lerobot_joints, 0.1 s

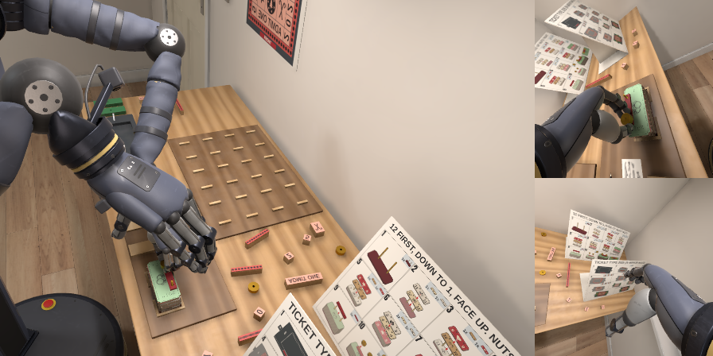R joints 72 44 -49 108 54 -98 47, 572 -214 466, 0 0 -100, 100 0 0, 96, tips 15 -12 123, 21 106 124, 4 106 125, -13 107 122, -28 104 102. L joints 73 26 -127 100 12 -38 88, 454 44 74, 0 1 -100, -79 61 0, 17, tips 15 -31 124, 23 -63 125, 6 -62 125, -10 -42 56, -22 -42 51. Torso joints 849. Base. Camera 730 -554 882, -8 77 -64, 98 18 10
{"right_j1.pos": 71.6, "right_j2.pos": 44.3, "right_j3.pos": -48.6, "right_j4.pos": 108.2, "right_j5.pos": 54.5, "right_j6.pos": -97.5, "right_j7.pos": 47.3, "right_grip.pos": 100, "right_thumb_x.pos": 15.0, "right_thumb_y.pos": -12.0, "right_thumb_z.pos": 123.1, "right_index_x.pos": 21.1, "right_index_y.pos": 105.7, "right_index_z.pos": 124.2, "right_middle_x.pos": 4.0, "right_middle_y.pos": 106.3, "right_middle_z.pos": 125.3, "right_ring_x.pos": -12.5, "right_ring_y.pos": 106.7, "right_ring_z.pos": 121.6, "right_little_x.pos": -28.1, "right_little_y.pos": 104.4, "right_little_z.pos": 102.2, "left_j1.pos": 73.3, "left_j2.pos": 25.8, "left_j3.pos": -127.0, "left_j4.pos": 99.5, "left_j5.pos": 12.0, "left_j6.pos": -37.8, "left_j7.pos": 88.4, "left_grip.pos": 17, "left_thumb_x.pos": 14.9, "left_thumb_y.pos": -30.7, "left_thumb_z.pos": 124.0, "left_index_x.pos": 23.1, "left_index_y.pos": -63.3, "left_index_z.pos": 124.8, "left_middle_x.pos": 6.0, "left_middle_y.pos": -61.6, "left_middle_z.pos": 124.8, "left_ring_x.pos": -9.8, "left_ring_y.pos": -42.3, "left_ring_z.pos": 55.9, "left_little_x.pos": -22.0, "left_little_y.pos": -42.0, "left_little_z.pos": 50.8, "t1.pos": 849.3, "forward.pos": 0.0, "left.pos": 0.0, "turn_left.pos": 0.0}

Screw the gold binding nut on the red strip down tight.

{"right_j1.pos": 71.6, "right_j2.pos": 44.4, "right_j3.pos": -48.5, "right_j4.pos": 108.1, "right_j5.pos": 54.5, "right_j6.pos": -97.4, "right_j7.pos": 47.1, "right_grip.pos": 100, "right_thumb_x.pos": 14.9, "right_thumb_y.pos": -12.0, "right_thumb_z.pos": 123.1, "right_index_x.pos": 21.1, "right_index_y.pos": 105.6, "right_index_z.pos": 124.3, "right_middle_x.pos": 3.9, "right_middle_y.pos": 106.3, "right_middle_z.pos": 125.3, "right_ring_x.pos": -12.6, "right_ring_y.pos": 106.7, "right_ring_z.pos": 121.6, "right_little_x.pos": -28.1, "right_little_y.pos": 104.3, "right_little_z.pos": 102.2, "left_j1.pos": 79.9, "left_j2.pos": 23.4, "left_j3.pos": -135.2, "left_j4.pos": 93.4, "left_j5.pos": 13.4, "left_j6.pos": -13.6, "left_j7.pos": 74.3, "left_grip.pos": 2, "left_thumb_x.pos": 14.9, "left_thumb_y.pos": -39.7, "left_thumb_z.pos": 122.0, "left_index_x.pos": 22.3, "left_index_y.pos": -58.3, "left_index_z.pos": 123.8, "left_middle_x.pos": 6.0, "left_middle_y.pos": -58.4, "left_middle_z.pos": 123.7, "left_ring_x.pos": -9.9, "left_ring_y.pos": -42.2, "left_ring_z.pos": 55.8, "left_little_x.pos": -21.7, "left_little_y.pos": -42.0, "left_little_z.pos": 50.7, "t1.pos": 849.3, "forward.pos": 0.0, "left.pos": 0.1, "turn_left.pos": 0.0}
